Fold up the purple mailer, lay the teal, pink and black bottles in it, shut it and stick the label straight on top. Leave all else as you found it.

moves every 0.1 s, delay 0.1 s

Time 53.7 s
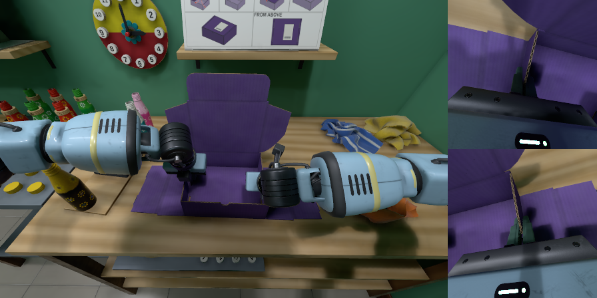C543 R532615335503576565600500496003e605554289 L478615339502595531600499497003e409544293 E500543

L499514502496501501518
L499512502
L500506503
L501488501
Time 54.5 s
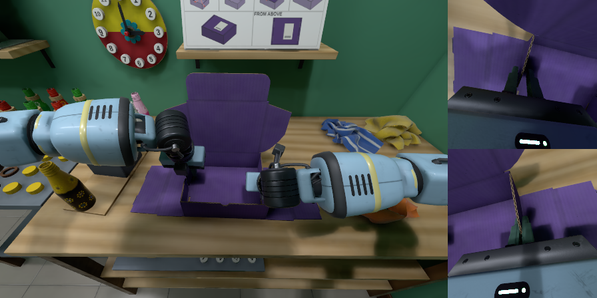C543 R532615335502576565600500496003e605554288 L476603337501597525600500496013e406537290 E500543

L460477479480497500496
L452492479483497500500e469495482
L450505483490499501500
L450515486495500501500
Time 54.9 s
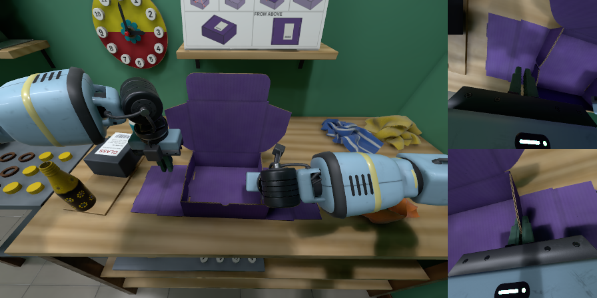C543 R532615335502576565600500496003e605554288 L456596327500600502600500499007e393534283 E500543

L450520487498500500497
L454525489
L460528491
L475530495
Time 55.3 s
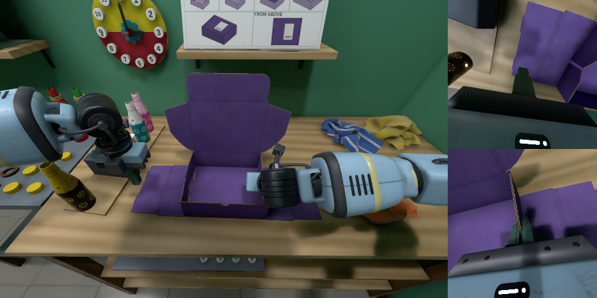C543 R532615335502576565600500496003e605554288 L439604322501600501600499499000e380540271 E500543

L491528499e497508497
L499518501
hold
hold
